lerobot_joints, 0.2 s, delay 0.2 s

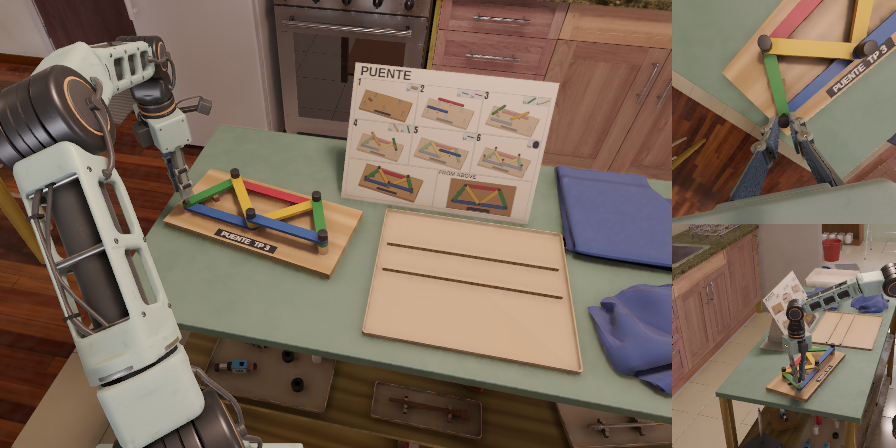R joints -32 46 -28 71 22 68 53, 613 168 90, 0 0 -100, -77 -64 0, 18. Torso joints 270. Base. Camera -128 -148 748, 69 0 -72, 0 -100 0
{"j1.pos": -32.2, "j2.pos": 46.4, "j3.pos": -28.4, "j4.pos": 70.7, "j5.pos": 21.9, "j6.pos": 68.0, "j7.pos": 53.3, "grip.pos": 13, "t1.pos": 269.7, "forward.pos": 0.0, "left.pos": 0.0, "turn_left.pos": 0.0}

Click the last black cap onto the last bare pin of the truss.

{"j1.pos": -32.2, "j2.pos": 46.7, "j3.pos": -28.2, "j4.pos": 71.6, "j5.pos": 22.0, "j6.pos": 66.9, "j7.pos": 53.1, "grip.pos": 0, "t1.pos": 269.7, "forward.pos": -0.1, "left.pos": 0.0, "turn_left.pos": 0.0}
